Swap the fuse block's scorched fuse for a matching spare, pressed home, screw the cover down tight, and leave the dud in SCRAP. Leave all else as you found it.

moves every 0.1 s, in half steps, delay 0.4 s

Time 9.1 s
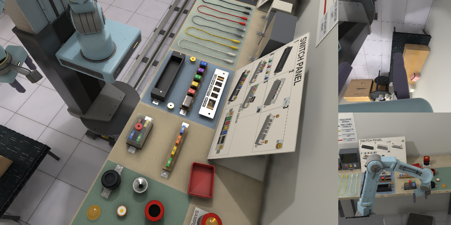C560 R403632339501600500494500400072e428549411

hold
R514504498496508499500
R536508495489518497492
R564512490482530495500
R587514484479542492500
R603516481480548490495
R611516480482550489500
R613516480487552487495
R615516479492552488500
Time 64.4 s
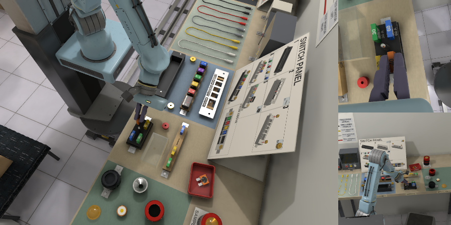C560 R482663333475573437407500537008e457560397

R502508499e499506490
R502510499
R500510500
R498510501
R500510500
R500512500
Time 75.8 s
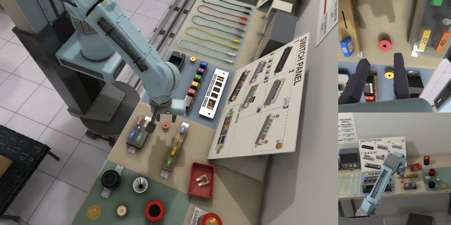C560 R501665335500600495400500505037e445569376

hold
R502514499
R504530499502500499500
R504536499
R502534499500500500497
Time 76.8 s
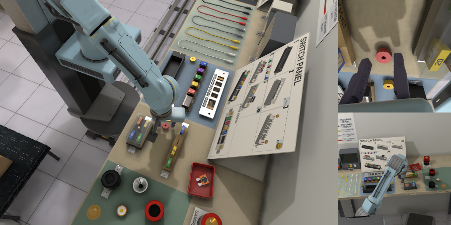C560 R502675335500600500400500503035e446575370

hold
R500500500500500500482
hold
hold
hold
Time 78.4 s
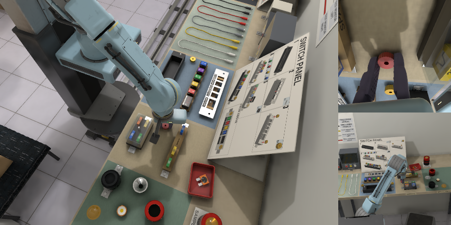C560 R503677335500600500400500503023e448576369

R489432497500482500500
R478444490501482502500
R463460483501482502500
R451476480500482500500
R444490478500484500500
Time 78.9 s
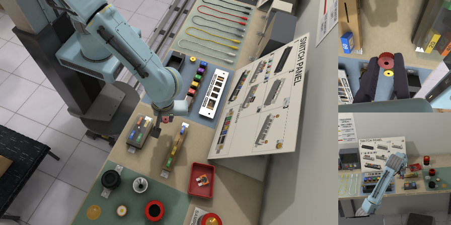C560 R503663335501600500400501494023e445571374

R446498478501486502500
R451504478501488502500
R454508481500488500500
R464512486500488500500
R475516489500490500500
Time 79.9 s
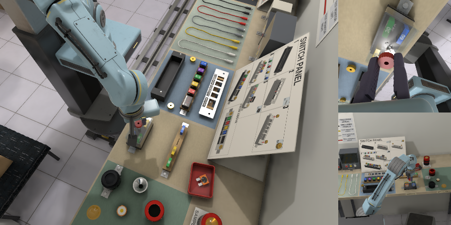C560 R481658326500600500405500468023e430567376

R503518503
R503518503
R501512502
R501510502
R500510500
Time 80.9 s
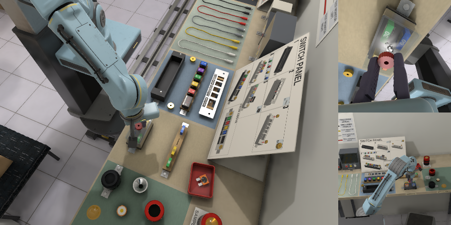C560 R481662326500600500405500468023e430569374

R503502510500596500500e520490515
R505502509499602498500
R507502508499604498500
R508502506499606498500
R510502505499608498500
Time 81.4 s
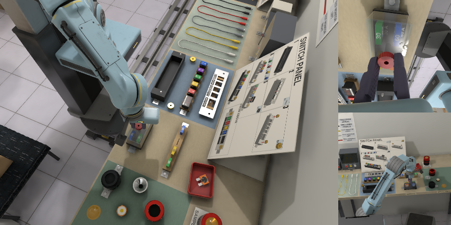C560 R481662328500600500403500523023e434567377

R511502503499610498500
R513502500499610498500
R512502498499610498500
R513502496497610499500
R511502494497610499500
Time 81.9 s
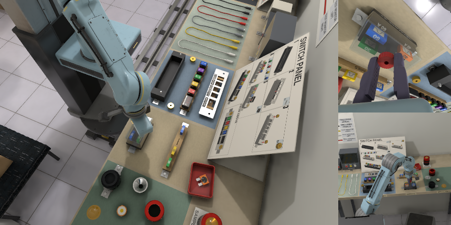C560 R483662329500600501459499591023e440564381

R510502491499610498500
R507502489499610498500
R507502489499610498500
R505502488499608498500
R502502487499608498500
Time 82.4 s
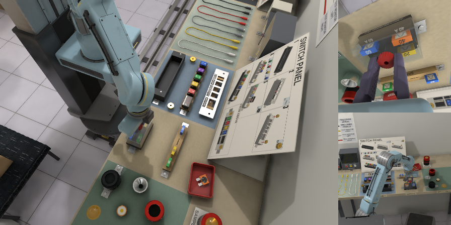C560 R486662329500600501567500574023e451564385

R498502488499612498500
R496502489499612498500
R494502489499608498500
R493502492499608498500e523508507
R492502494499608498500e523506507
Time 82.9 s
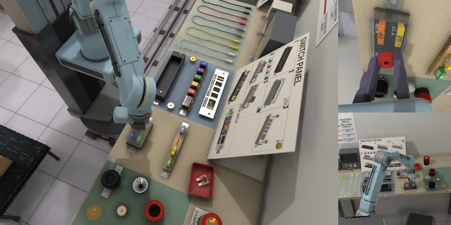C560 R487663326500600500599500489023e458565388

R490502495499612498500e528508510
R489502497500610500500e530508513
R489502499500608500500
R490502503499608498500
R491504505500610500500
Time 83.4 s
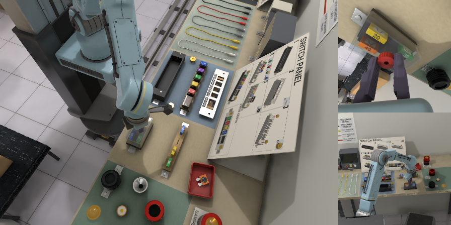C560 R485663324500600501540501408023e466567390

R492504507500610500500
R494504508500608500500
R495504510500608500500
R497504511500608500500
R499504511500592500500
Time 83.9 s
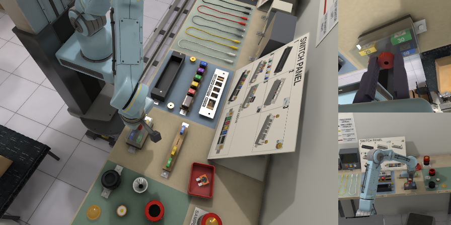C560 R482662324500600501440500420023e475570394

R501504508500572500500
R502504506500542500500
hold
R501504502500502500500
hold
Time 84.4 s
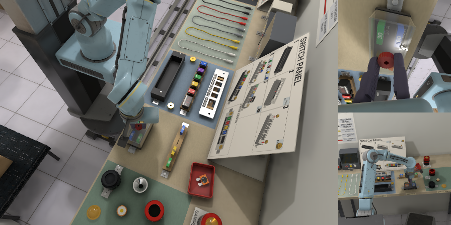C560 R481662327500600500400500503023e486575400

R500500500500500500500
hold
hold
hold
R500500500500498500510
hold
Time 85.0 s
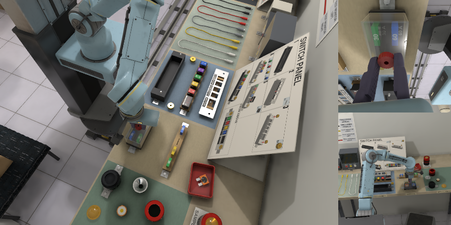C560 R481662327500600500401500516023e489577401

R500500500500500500500
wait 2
R499500498500482500500
R494502494500456500500
R494502489500428500500
R499500485500404500500
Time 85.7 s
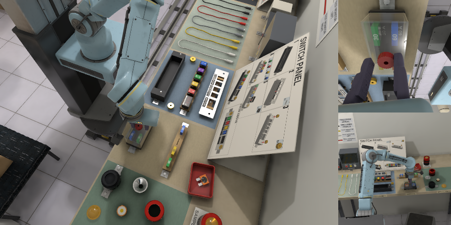C560 R481662327500600500401500515033e489577401

R506500485500390500500
R508500487500386500500
R511498490500388500500
R512498492500388500500
R515500495500388500500
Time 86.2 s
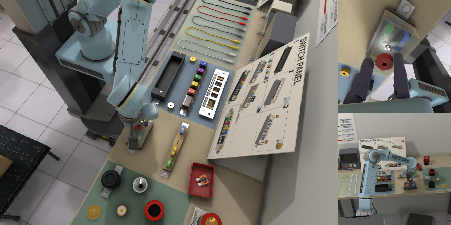C560 R481663325500600500411500454033e482574397

R516500497500386500500
R515500501500388500500
R515500506500388500500
R513500508501386502500
R510500511501386502500
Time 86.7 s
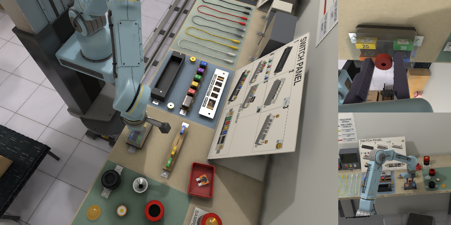C560 R484663322500600500500500400033e472570392

R509498514500386500500e463488489
R505500515500388500500
R501500515500386500500
R499500515500386500500
R494500515501388502500
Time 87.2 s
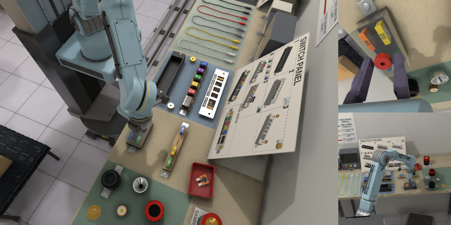C560 R488663325500600500589501454033e464567389

R492500515501386502500
R491500511500386500500
R488500508500386500500
R485500505500390500500
R484500503500390500500
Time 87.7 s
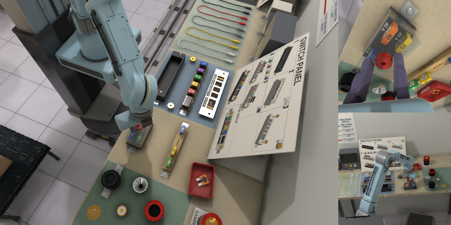C560 R488663329500600501582500557033e454564387

R485500499500390500500
R486500496501392502500
R485500494501390502500e460508480
R489500491500392500500
R490500489500396500500
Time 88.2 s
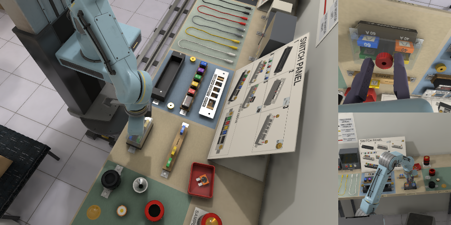C560 R484663330500600500489500599033e445563384

R494502487500396500500
R496502487500400500500
R501500489501418502500
R506500492501438502487
R504500494500466500500
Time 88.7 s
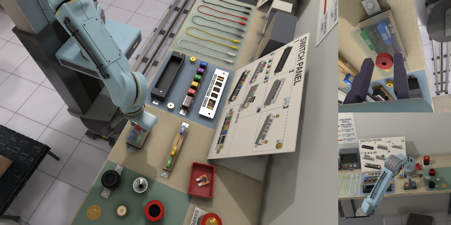C560 R481663328500600500409500540033e435565379

hold
hold
R500500500500500500500
R500500500500500500494
R500500500500506500500
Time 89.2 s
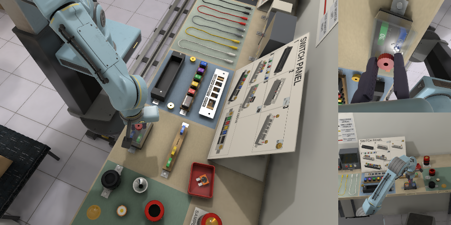C560 R481663326500600500401500483025e431568375

R499500504500530500500
R500500506500556500500
R503500510499582498500
R504500511499600498500
R508500510499606498500
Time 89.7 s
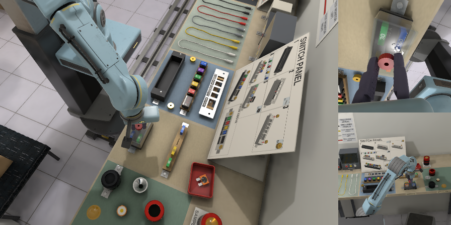C560 R481663326500600500401500488024e431568375

R509500510499610498500
R513500506499606498500
R515500506499606498500
R515500501499606498500
R515500499499608498500
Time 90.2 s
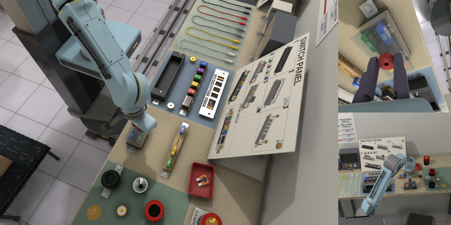C560 R482663329499600500427499569024e437565379

R516500497497608499500
R515500495497612499500
R514500491497614499500
R513500489497612499500e527504506
R510500486497612499500e527506506
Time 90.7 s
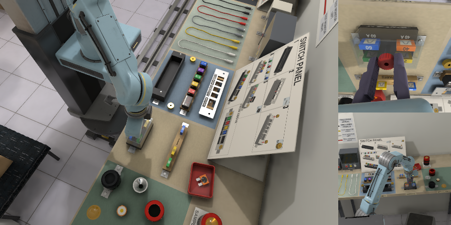C560 R485663330499600501521499598024e446564384

R508500485499614498500
R504500486499612498500
R501500485497612499500
R499500485499612498500
R496500487499614498500
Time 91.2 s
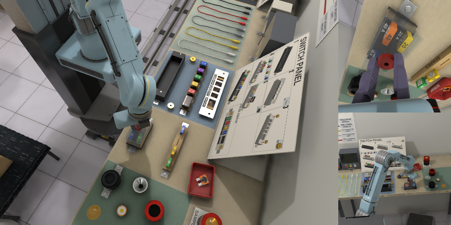C560 R487663328499600501597500526024e455565387

R494500487500614500500
R491500490500616500500
R489500493497616499500
R488500495498612501500
R487502500500614500500
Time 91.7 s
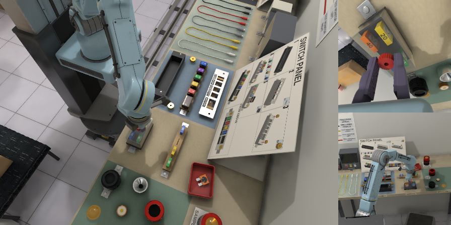C560 R487663325500600501568501427024e464567389

R488502502500612500500
R489502506500614500500
R490502508500614500500e535512518
R493502511500614500500
R495502512500612500500
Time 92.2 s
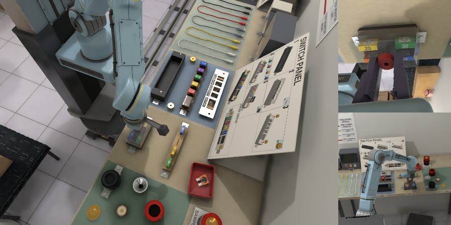C560 R484663324500600501466501406024e473570393

R497502511500598500500
R501502510500574500500
R502502506500544500500
R501502504500518500500
hold
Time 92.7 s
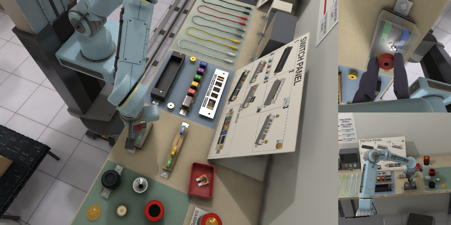C560 R481663326500600500401500485024e484574398

hold
R503502501500498500510
R503502501500498500509
hold
R503502501
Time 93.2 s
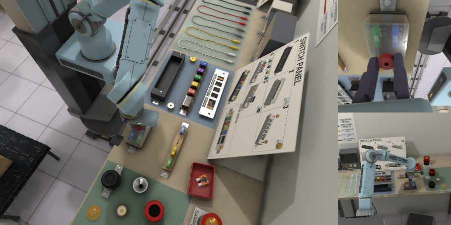C560 R481663327500600500401500514024e489577400

R503502501500490500500
R497502499500466500500
R496502495500438500500
R498500488502412499500
R503498484500392500500
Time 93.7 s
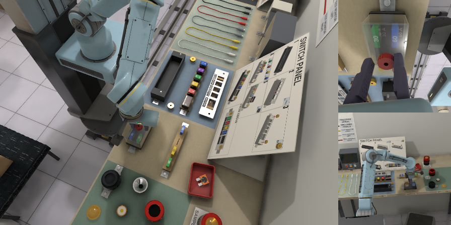C560 R481663327500600500401500512033e489577401

R508498485500388500500
R511500490500384500500
R512500492500386500500
R515498493500388500500e460488480
R516498497500388500500e460488481
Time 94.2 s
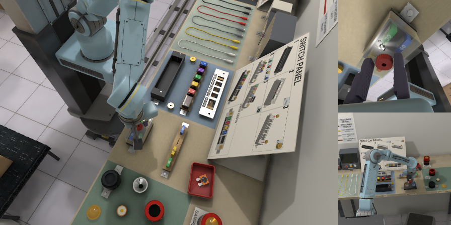C560 R481663324500600500418500442033e481573397

R515500501500386500500
R516500503500388500500
R515500506501386502500
R512500511499388503500
R509500514500386500500
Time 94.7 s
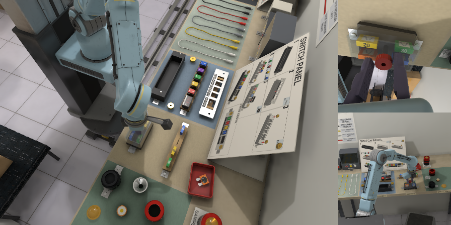C560 R485663323500600500514500401033e470569391

R505500515500388500500
R502500514500388500500
R501498515501388502500
R497500516501386502500
R494502515500386500500
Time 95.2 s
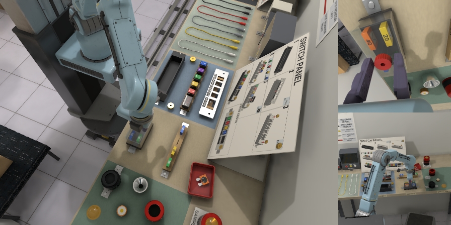C560 R488663326500600500597500477033e460566388

R489500512500384500500
R486500509500388500500
R485500507500388500500e460496488
R487500504501392502500e460500486
R485500501501392502500
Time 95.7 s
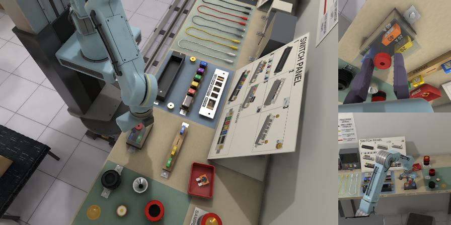C560 R488663329500600500573500568033e453564386

R487500498500392500500
R485500494500390500500
R487500492500392500500
R488500489500394500500
R492500488501396502500
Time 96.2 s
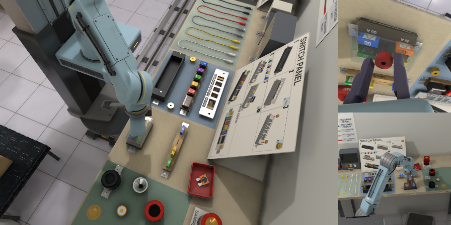C560 R484663330499600501476499597033e443564383

R496502487501396502500
R500502487500410500500
R503500491500430500487
R504500494500456500500
R501500497500482500500
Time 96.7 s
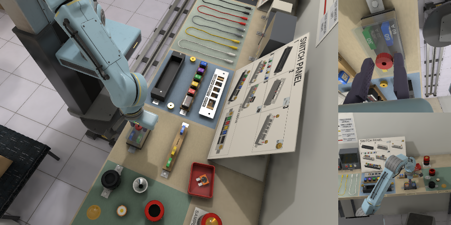C560 R481663328499600500404499529033e435566378

hold
R500500500
R501500502500520500495
R501500504502546499500
R502500508502574499500
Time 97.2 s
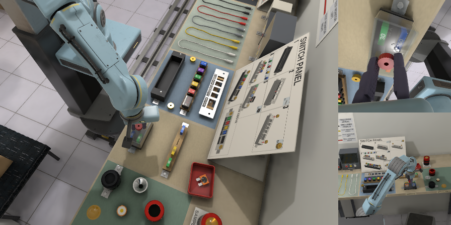C560 R481663326500600500401500484024e431568375

R503500510499594498500
R506500511497606499500e523488518
R509500510499608498500e526490517
R511500507499606498500e532492519
R513500506499608498500e532492519
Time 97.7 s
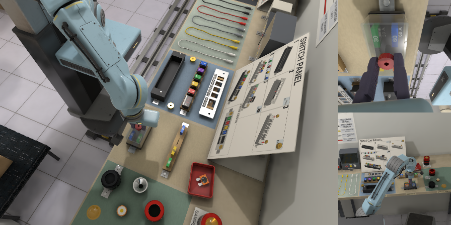C560 R481663327500600501403500526024e434567376

R514500504499610498500e533494517
R515500501499608498500e532496515
R515500499499608498500
R515500495497608499500
R515500493498612501500
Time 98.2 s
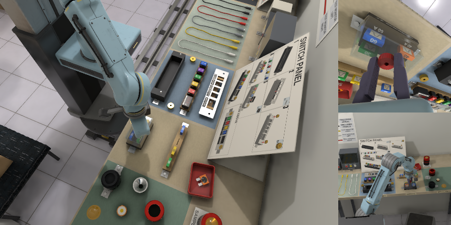C560 R483663329500600501473499596024e441564381

R514500491500614500500
R511500490499612498500
R508500487499614498500
R506500487499612498500
R504500486499614498500
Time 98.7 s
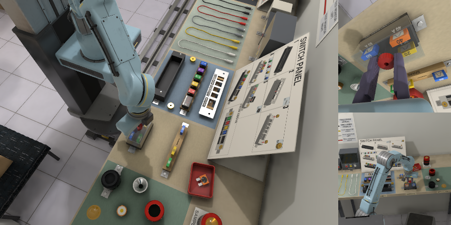C560 R486663329499600501571500571024e450564385

R500500487499614498500
R498500488500614500500
R496500489500614500500
R493500492500614500500
R492500494500612500500
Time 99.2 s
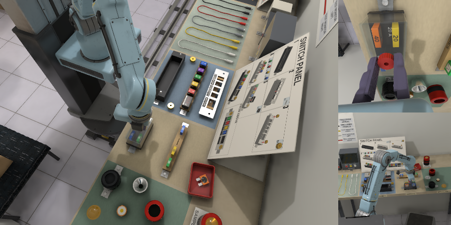C560 R487663326500600501595500469024e460566388

R491500497499612498500e526508510
R491502499500612500500e527508512
R490502501500612500500
R490502503500614500500
R492502507500614500500
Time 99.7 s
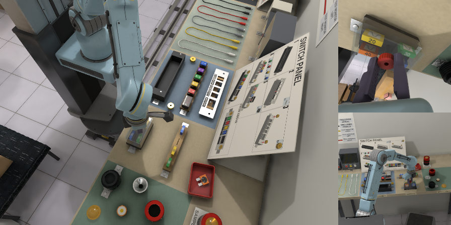C560 R485663324500600501506501400024e470569392

R494502508500614500500
R495502512500616500500
R497502511500608500500
R501502510500586500500
R502502508500558500500
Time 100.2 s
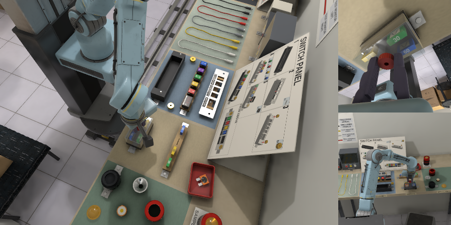C560 R482663325500600501421500438024e478571395

R501502504500528500500
hold
hold
R503502501500498500510
hold
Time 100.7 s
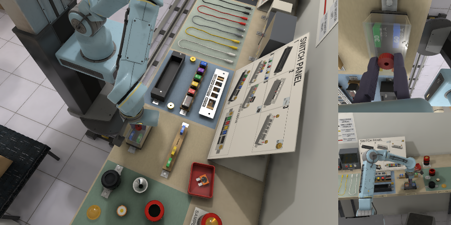C560 R481663327500600500401500513024e488577400

hold
hold
R503502501500496500500
R499502498500476500500
R494502496500450500500
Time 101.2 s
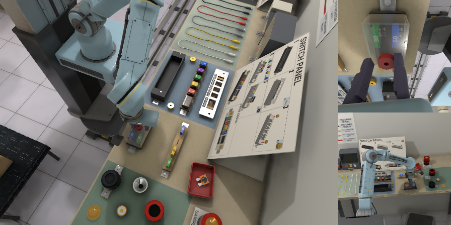C560 R481663327500600500401500515034e489577400

R497502490500422500500
R500500487500398500500e450474476
R506498485500388500500e450476474
R508498487500386500500e457482476
R513500489500388500500e462488479
R514500491501386502500e462490481
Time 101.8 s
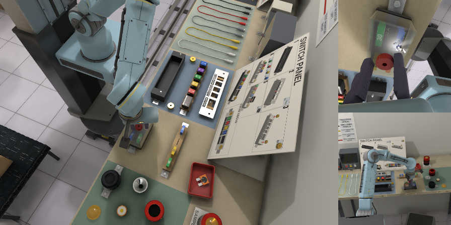C560 R481663326500600500402500480034e485575398

R513498496501386502500e465490482
R516498499500386500500
R516500503500388500500
R515500506500388500500
R513500508500388500500
